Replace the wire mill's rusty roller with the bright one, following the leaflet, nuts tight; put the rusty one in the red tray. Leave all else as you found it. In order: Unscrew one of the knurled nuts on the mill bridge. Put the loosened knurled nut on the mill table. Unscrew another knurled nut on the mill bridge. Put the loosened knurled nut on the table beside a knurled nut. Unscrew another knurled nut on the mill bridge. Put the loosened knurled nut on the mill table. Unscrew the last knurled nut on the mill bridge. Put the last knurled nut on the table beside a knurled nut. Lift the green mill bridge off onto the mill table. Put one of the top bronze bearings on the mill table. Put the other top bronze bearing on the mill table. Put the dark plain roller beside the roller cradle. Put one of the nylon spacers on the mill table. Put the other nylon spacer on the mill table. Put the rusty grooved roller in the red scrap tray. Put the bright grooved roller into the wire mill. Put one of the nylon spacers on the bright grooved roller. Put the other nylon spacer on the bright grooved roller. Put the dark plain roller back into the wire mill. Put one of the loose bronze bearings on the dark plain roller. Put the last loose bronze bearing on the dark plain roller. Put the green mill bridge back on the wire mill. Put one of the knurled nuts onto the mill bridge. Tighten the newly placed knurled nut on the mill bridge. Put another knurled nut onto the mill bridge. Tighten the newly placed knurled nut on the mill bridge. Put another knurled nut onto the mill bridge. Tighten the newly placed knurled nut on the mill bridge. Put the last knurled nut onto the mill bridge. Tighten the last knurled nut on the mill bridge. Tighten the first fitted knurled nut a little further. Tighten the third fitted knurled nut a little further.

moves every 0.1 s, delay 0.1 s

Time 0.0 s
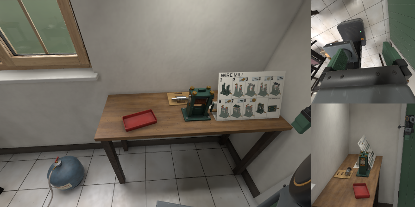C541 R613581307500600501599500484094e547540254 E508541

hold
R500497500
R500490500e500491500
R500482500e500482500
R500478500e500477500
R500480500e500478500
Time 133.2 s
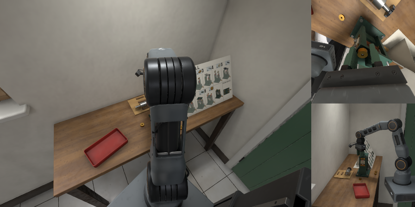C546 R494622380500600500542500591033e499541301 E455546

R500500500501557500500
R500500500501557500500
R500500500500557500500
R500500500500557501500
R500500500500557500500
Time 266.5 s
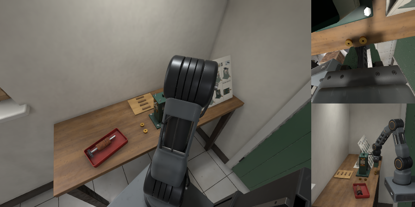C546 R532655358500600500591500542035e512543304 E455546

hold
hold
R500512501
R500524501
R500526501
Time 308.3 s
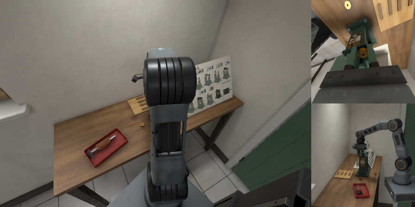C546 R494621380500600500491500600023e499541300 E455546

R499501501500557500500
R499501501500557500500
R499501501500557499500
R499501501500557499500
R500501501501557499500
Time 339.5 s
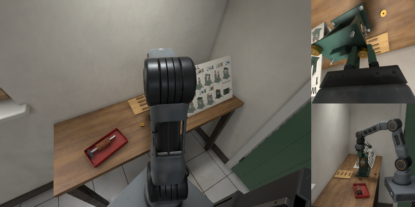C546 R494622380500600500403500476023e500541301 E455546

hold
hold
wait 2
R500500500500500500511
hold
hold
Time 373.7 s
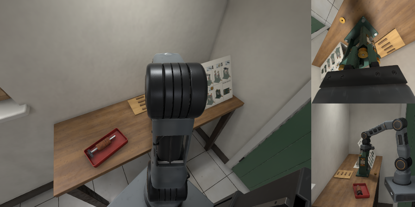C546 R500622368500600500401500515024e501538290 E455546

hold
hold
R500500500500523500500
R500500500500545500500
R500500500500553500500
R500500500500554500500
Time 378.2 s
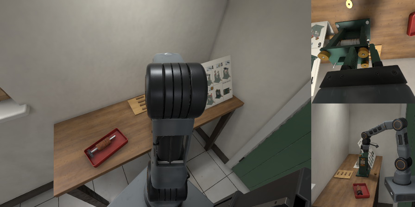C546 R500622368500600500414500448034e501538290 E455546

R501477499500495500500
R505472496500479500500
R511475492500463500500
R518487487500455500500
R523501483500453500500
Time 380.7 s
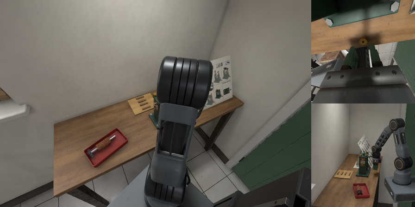C546 R520656353500600500590500544034e507541299 E455546

R500524500
R500525500
R500520500
R500517500
R500515501
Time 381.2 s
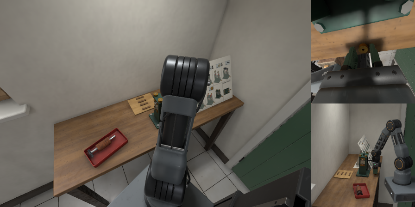C546 R521666353500600500590500544034e509544308 E455546

R500509500
hold
hold
R500499500500500500466
hold
hold
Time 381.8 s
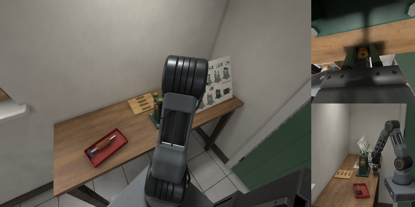C546 R521669353500600500590500544034e510546311 E455546

hold
hold
hold
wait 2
R500489500
R500477501500497500500
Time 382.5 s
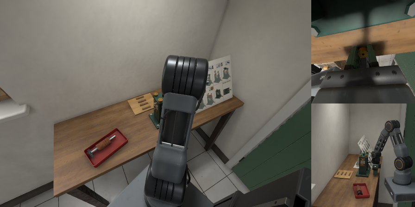C546 R520669353500600500590500544023e510546311 E455546

R500464501500483500500
R500455502500468500500
R500447503500457500500
R499442505500452500500
R499441510499450500500
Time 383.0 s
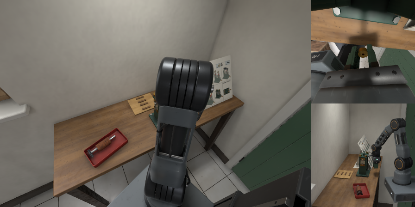C546 R520649354500600501565500576023e506540295 E455546

R498442514499450500500
R498444520499450500500
R497446526500450500500
R496453536500450500500
R495463545500450500500
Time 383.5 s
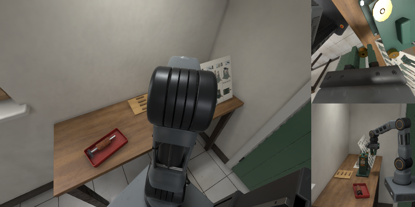C546 R520619362500600500479500598023e503538285 E455546

R494482553499450500500
R494499555499451500500
R494515545500458501500
R496523529501468501500
R498518514501482500500
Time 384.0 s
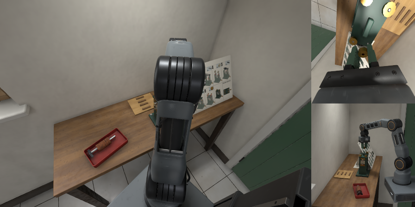C546 R517611387500600499412501547023e505543305 E455546

R499508505501493500500
R500501501
hold
hold
hold
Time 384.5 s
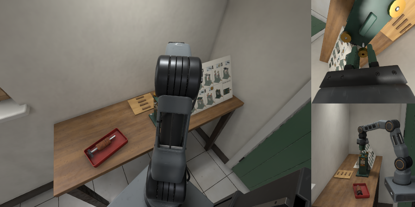C546 R516615391500600500405500531023e506545309 E455546

hold
R500501501
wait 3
R500502500
R500505500
R500507500
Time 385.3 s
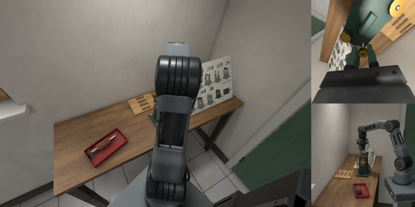C546 R516616391500600500405500532023e506545309 E455546

R500507500
R500505500
hold
hold
hold
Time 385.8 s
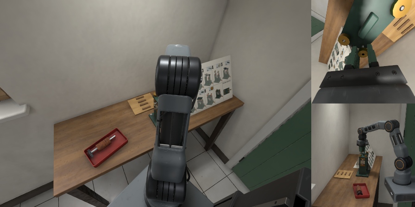C546 R516619391500600500405500532023e506545310 E455546

hold
R500504500
R500509500500504500500
R500507500500523500500
R500502500500544500500
R500501500500554500500
R499501500500556499500
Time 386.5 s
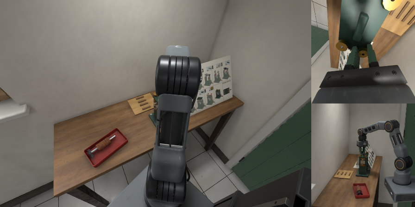C546 R516621391500600500420500560023e506545311 E455546

R499501500500556499500
R499501500500557500500
R499501500500557500500
R499501500500556500500
R499501500500556500500
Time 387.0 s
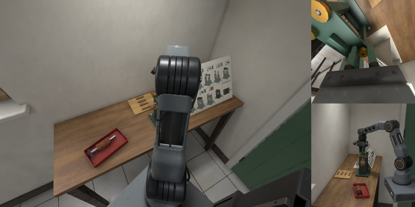C546 R516621391500600500512500599023e506545310 E455546

R499501501500557500500
R499501501500557500500
R499501501500556500500
R499501501500556499500
R499501501500557499500
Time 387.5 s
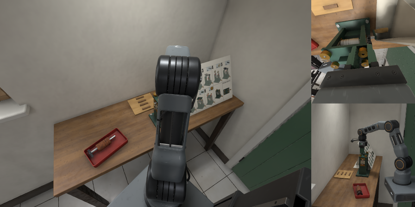C546 R516621391500600500591500541023e506546311 E455546

R499501501501557500500
R499501501501556500500
R499501501500556499500
R500501501500557499500
R500501501500557499500
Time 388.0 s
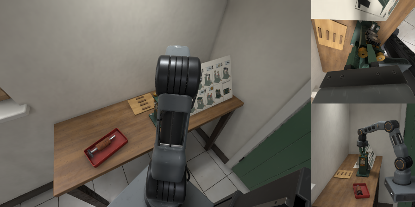C546 R516621391500600499581500442023e506546311 E455546

R500501501501556499500
R500501501501556499500
R500501501500557500500
R500501500500557500500
R500501500500556499500
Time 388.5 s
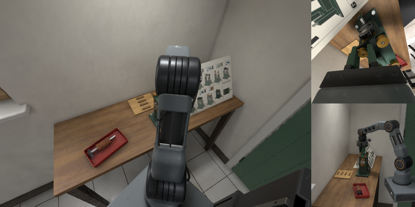C546 R516621391500600500491500400023e506546311 E455546

R500501500500556499500
R500501500500557499500
R500501500500557500500
R500501500501554500510
R500501500500539499500
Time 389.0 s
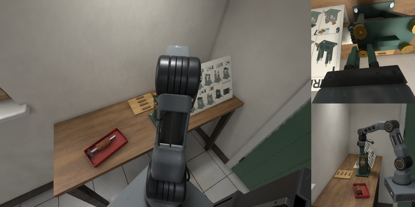C546 R516621391500600500409499458023e506546311 E455546

R500501500500523499500
R500500500500510500500
R500499500
hold
hold
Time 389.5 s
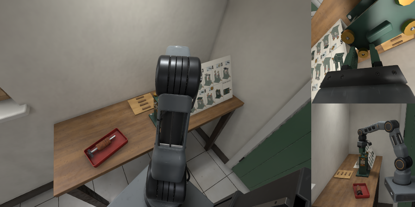C546 R516621391500600500400500497033e506546311 E455546

hold
hold
R500500500500477500500
R500500500500454500500
R499500500500444500500
R499500500500443500500
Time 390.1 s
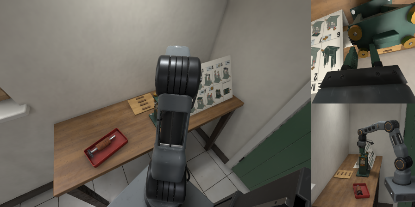C546 R516621391500600500410500455033e506546311 E455546

R500500500500443500500
R501500500500444501500
R500500500499444501500
R500500500500443500500
R500500500500443500500
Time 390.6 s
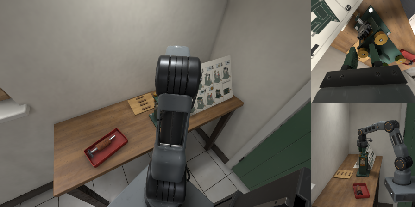C546 R516622391500600500493500400033e506546311 E455546

R500500500500444500500
R500500500499444500500
R500500500499443500500
R500500500500443501500
R500500500500444501500
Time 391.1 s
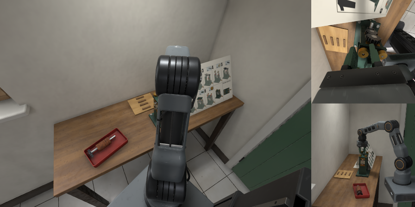C546 R516621391500600500583499444033e506546311 E455546

R500500500500444500500
R500500500500443500500
R500500500500443500500
R500500500499444500500
R500500500499444500500
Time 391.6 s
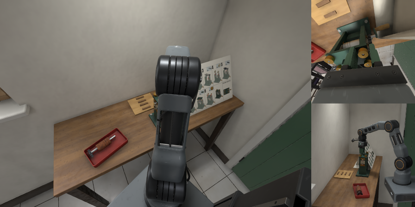C546 R516622391500600500590500543033e506546311 E455546

R500500500500444500500
R500500500500443501500
R500500500500443500500
R500500500500444500500
R500500500500444500500
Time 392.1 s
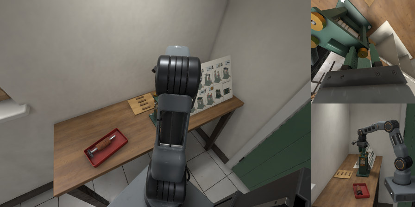C546 R516622391500600500508500600033e506546311 E455546

R500500500500444500500
R500500500499443500500
R500500500499443500500
R500500500500446501467
R500500500500461501500
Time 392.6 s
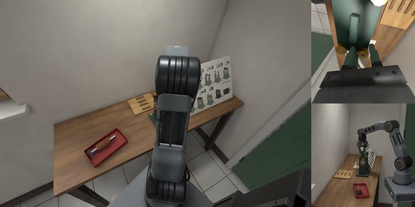C546 R516622391500600500418501558033e506546311 E455546

R500499500500478500500
R500500500500490500500
hold
hold
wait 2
R500500500500523500500
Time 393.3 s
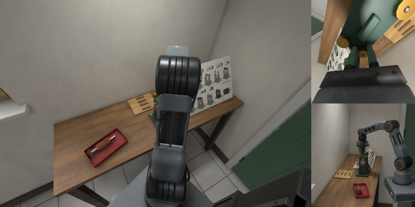C546 R516622391500600500405500531023e506546311 E455546

R500500500500547500500
R500500500500556499500
R500500500500556499500
R499500500500556499500
R499500500500557499500
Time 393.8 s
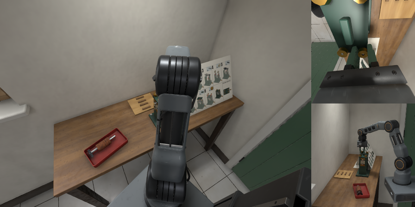C546 R516622391500600500451500587023e506546311 E455546

R499500500500557499500
R499500500500556499500
R499500500500556499500
R499500500500557500500
R499500501500557500500
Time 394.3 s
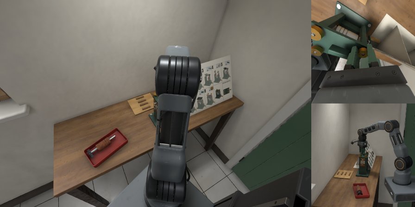C546 R516622391500600500550500587023e506546311 E455546

R499500501500556499500
R499500501500556499500
R499500501501557499500
R499500501501557499500
R499500501501556499500
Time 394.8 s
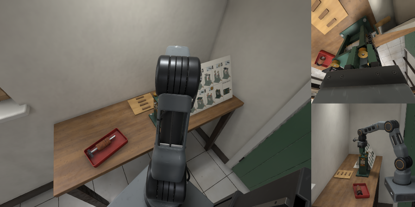C546 R516622391500600499600500500023e506546311 E455546

R499500501501556499500
R499500501500557499500
R500500501500557499500
R500500501500556499500
R500500501500556499500
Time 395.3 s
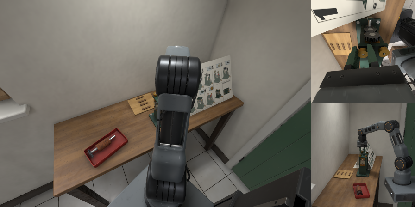C546 R516622391500600500551500414023e506546311 E455546

R500500501500557499500
R500500500500557499500
R500500500500557499500
R500500500500557499500
R500500500500556499500
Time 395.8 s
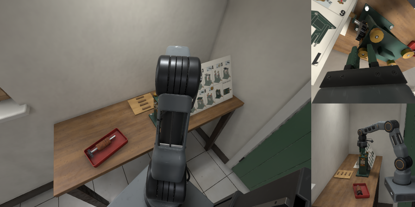C546 R516622391500600500451500413023e506546311 E455546

R500500500500556499500
R500500500500554499510
R500500500500540499500
R500500500500523499500
hold
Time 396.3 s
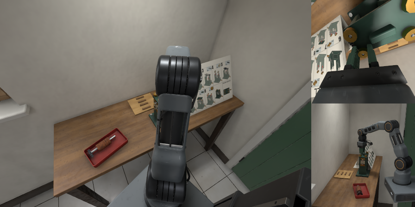C546 R516622391499600500401499488023e506546311 E455546

R500500500500502499500
hold
R500499500500500500500
hold
R500500500
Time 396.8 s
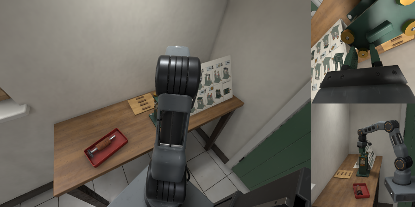C546 R516622391500600500400500497033e506546311 E455546

hold
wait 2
R500500500500477500500
R500500500500454500500
R500500500500444501500
R500500500500444501500
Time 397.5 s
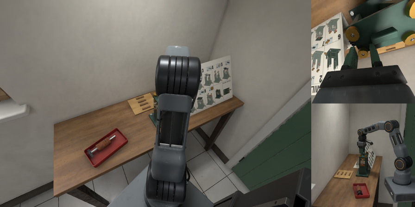C546 R516622391500600500406500465033e506546311 E455546

R500500500500444500500
R500500500500443500500
R500499500500443500500
R500500500499444500500
R500500500499444500500
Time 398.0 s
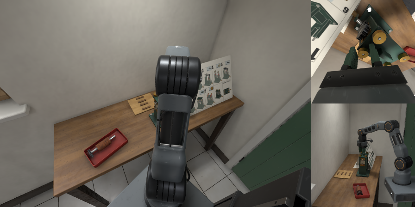C546 R516622391500600500483500401033e506546311 E455546

R500500500500443501500
R500500500500443501500
R500500500500444500500
R500500500499444500500
R500500500499443500500
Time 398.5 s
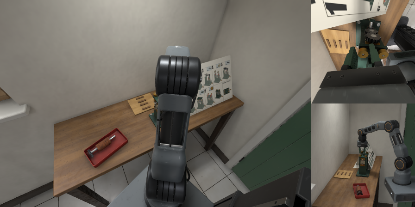C546 R516622391500600500576500435033e506546311 E455546

R500500500500443500500
R500500500500443501500
R500500500500444501500
R500500500500444500500
R500500500500444500500
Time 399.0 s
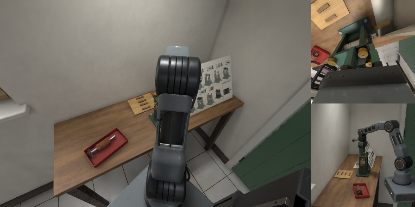C546 R516622391500600500594500534033e506546311 E455546

R500499500500443500500
R500500500500443500500
R499500500500443500500
R499500500500444500500
R500500500500444500500
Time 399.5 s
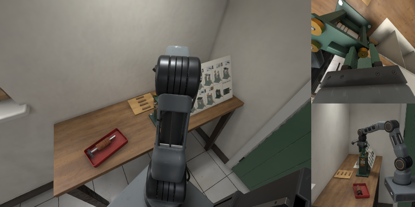C546 R516622391500600500518500598033e506546311 E455546

R500500500499444500500
R500500500499443500500
R500500500500443500500
R501500500500447501467
R500500500500461501500
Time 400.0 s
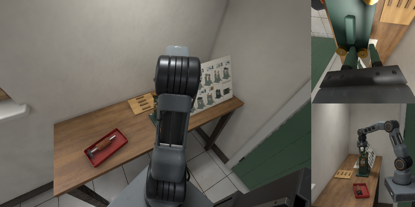C546 R516622391500600500425500566033e506546311 E455546

R500500500500477500500
R500500500500490500500
hold
hold
hold
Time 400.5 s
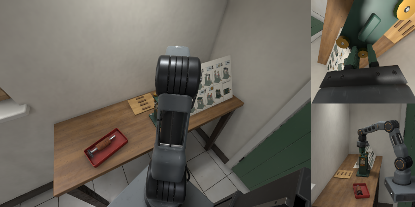C546 R516622391500600500405500531023e506546311 E455546

hold
R500499500500523500500
R500499500500546500500
R499499500500556499500
R499499500500557499500
R499499500500557499500
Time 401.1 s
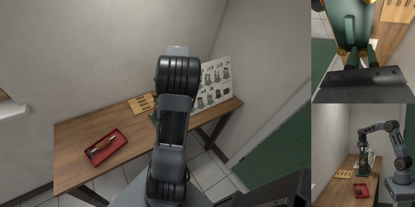C546 R516622391500600500442500582023e506546311 E455546

R499499500500556499500
R499499500500556499500
R499499500500556499500
R499499500500557500500
R499499501500557500500
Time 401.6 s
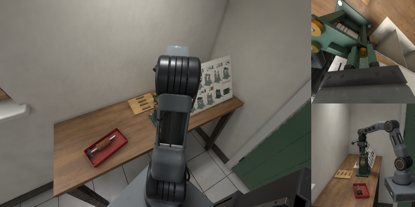C546 R516622391500600500541500591023e506546311 E455546

R499499501500556500500
R499499501501556499500
R499499501501557499500
R499499501501557500500
R500499501501557500500
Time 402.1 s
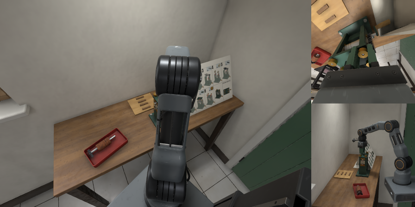C546 R516622391500600499599500510023e506546311 E455546

R500499501500556499500
R500499501500556499500
R500499501501557499500
R500499501501557499500
R500499501500556499500
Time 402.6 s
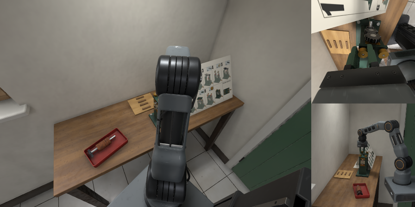C546 R516622391500600500559500419023e506546311 E455546

R500499501500556499500
R500499501500557499500
R500499500500557499500
R500499500500557499500
R500499500500556499500
